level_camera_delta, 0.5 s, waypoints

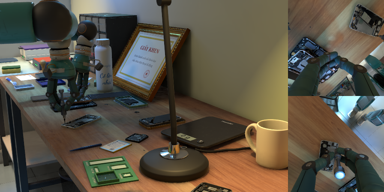R -255 326 1184, 0 100 0, -95 0 31, 4, tips 0 -11 145, 12 10 146, -12 11 146. L -250 339 1356, -20 95 -24, -34 -30 -89, 0, tips 0 5 145, 12 -3 147, -12 -5 146. Base. Camera 391, -1 25 97, 100 2 0

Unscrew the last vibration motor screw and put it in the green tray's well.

R500502502500376500496t500521489i500485493m500482492 L500500500t500498500i500502499m500501499 B500500500
